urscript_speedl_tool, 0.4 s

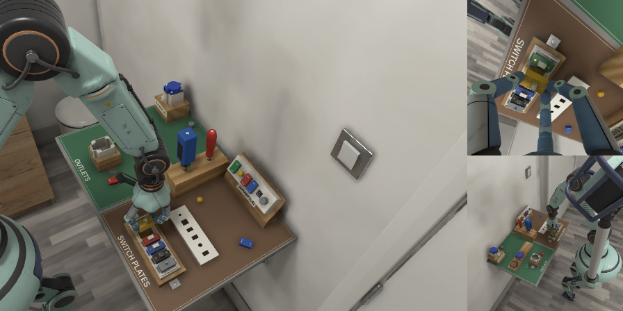R -92 894 555, 0 100 0, 80 0 60, 28, tips 0 -46 147, 9 5 146, -8 6 147. Base. Camera 1776, 10 74 66, 99 -14 0

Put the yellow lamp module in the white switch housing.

speedl(in_tool([-0.007, -0.002, 0.044, 0.00, 0.02, 0.05]), a=5)
rq_move(231)
set_thumb([0.000, 0.000, 0.000])
set_index([0.000, 0.000, 0.000])
set_middle([0.000, 0.000, 0.000])
set_base([0.000, 0.000, 0.000])
